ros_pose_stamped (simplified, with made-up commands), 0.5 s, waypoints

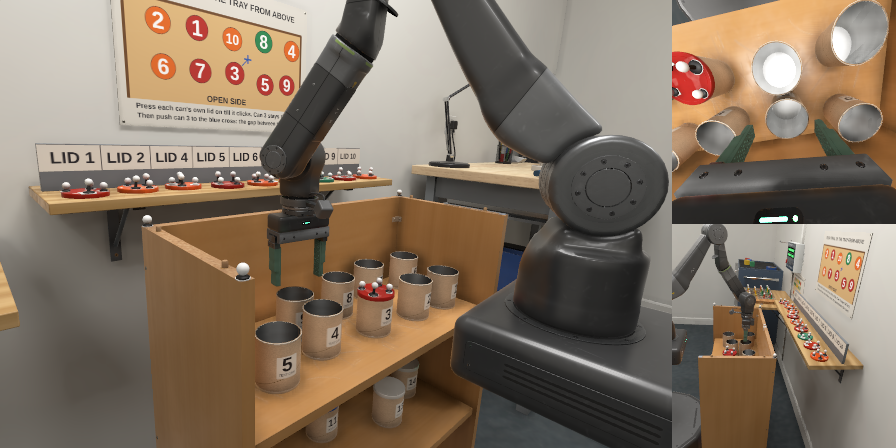R 498 110 124, 0 0 -100, 14 99 0, 86. Base. Camera -38 589 390, 66 -72 -22, -73 -68 4
pose: {position: {x: 0.4982, y: 0.1101, z: 0.1243}, orientation: {x: 0.072, y: 0.997, z: -0.002, w: 0.000}}
gripper: {position: 0.0860}
base: {forward: 0.0000, left: 0.0000, turn_left: 0.000}

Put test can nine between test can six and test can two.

pose: {position: {x: 0.4997, y: 0.1161, z: 0.1240}, orientation: {x: 0.072, y: 0.997, z: 0.001, w: 0.000}}
base: {forward: 0.0000, left: 0.0002, turn_left: 0.000}
